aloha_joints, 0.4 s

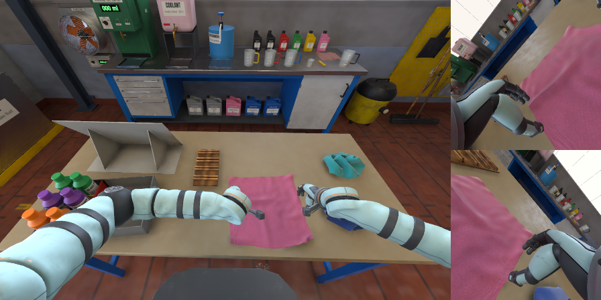R joints 15 65 -44 121 41 -69 81, 386 -289 913, -1 0 -100, 100 1 -1, 48, tips 13 9 105, 18 71 105, 3 69 105. L joints 52 18 -78 102 50 -110 127, 378 -35 913, -1 0 -100, -100 1 1, 48, tips 13 -8 105, 18 -67 105, 4 -70 105. Torso joints 372. Base. Head 0 45. Camera 85 -2 1504, 69 0 -72, 0 -100 0
[0.908, 0.306, -1.369, 1.781, 0.880, -1.915, 2.222, 0.59, 0.013, -0.008, 0.105, 0.018, -0.067, 0.105, 0.004, -0.070, 0.105, 0.266, 1.142, -0.764, 2.109, 0.715, -1.203, 1.420, 0.59, 0.013, 0.009, 0.105, 0.018, 0.071, 0.105, 0.003, 0.069, 0.105, 0.372, 0.000, 0.000, 0.000, 0.002, 0.785]

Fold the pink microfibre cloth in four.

[0.913, 0.308, -1.363, 1.778, 0.884, -1.912, 2.216, 0.39, 0.014, -0.022, 0.104, 0.018, -0.058, 0.105, 0.004, -0.063, 0.105, 0.272, 1.142, -0.763, 2.106, 0.723, -1.204, 1.416, 0.33, 0.013, 0.020, 0.103, 0.018, 0.061, 0.105, 0.003, 0.063, 0.105, 0.372, 0.000, 0.000, 0.000, 0.001, 0.785]
